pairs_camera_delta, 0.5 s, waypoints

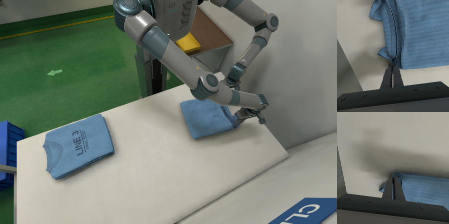R 451 77 1005, -5 49 87, -96 21 -17, 5. L 388 -116 1109, -5 48 87, -96 21 -17, 4. Base. Camera 921, 5 -49 -87

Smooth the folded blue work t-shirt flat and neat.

R: position x=-26 y=-14 z=-47 rotation rx=+0.2 ry=+0.0 rz=+0.0 grip=-5 | L: position x=-26 y=-16 z=-45 grip=-4 | base forward=+0 left=+0 turn_left=+0.0
